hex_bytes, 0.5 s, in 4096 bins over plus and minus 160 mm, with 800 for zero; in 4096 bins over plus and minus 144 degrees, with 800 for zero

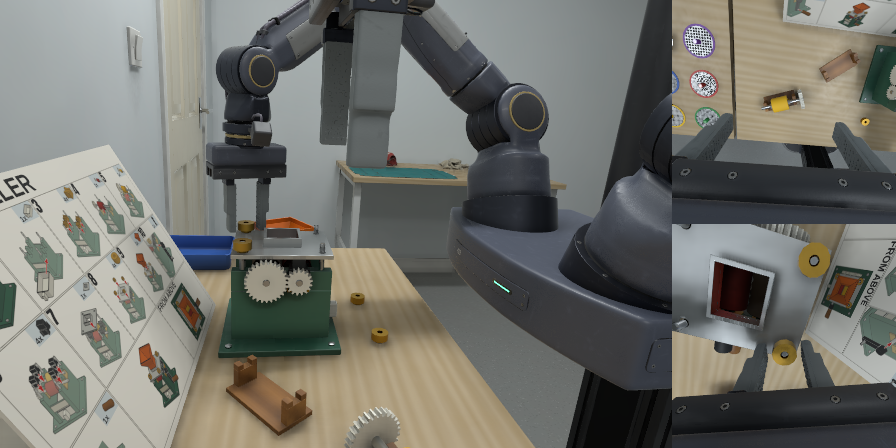R -129 188 653, 0 100 0, -88 0 -48, 36. L 9 20 289, 0 100 0, -15 0 99, 110. Base. Camera 345, 2 27 96, 100 -6 0

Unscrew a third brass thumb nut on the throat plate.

7F77FE8088037FFB50ABE800800800800800800000800800800
